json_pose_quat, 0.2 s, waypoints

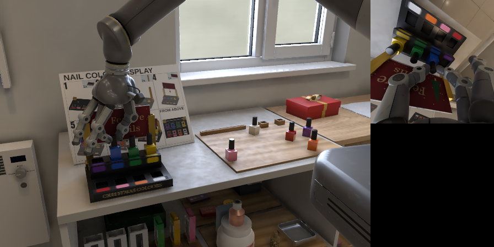R 595 473 936, 9 12 -99, -55 83 5, 10, tips 0 -16 175, 30 95 176, 0 17 178, -30 95 176. Camera -232 450 1260, 92 -20 -34, -21 -98 -1
{"arm": {"position": [0.595, 0.473, 0.936], "rotation": [0.063, -0.287, 0.955, 0.045], "gripper": 0.010, "thumb": [0.000, -0.016, 0.175], "index": [0.030, 0.095, 0.176], "middle": [0.000, 0.017, 0.178], "ring": [-0.030, 0.095, 0.176]}}

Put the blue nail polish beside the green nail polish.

{"arm": {"position": [0.596, 0.473, 0.927], "rotation": [0.064, -0.287, 0.955, 0.043], "gripper": 0.000, "thumb": [0.000, 0.009, 0.162], "index": [0.030, 0.095, 0.177], "middle": [0.000, -0.024, 0.153], "ring": [-0.030, 0.094, 0.177]}}
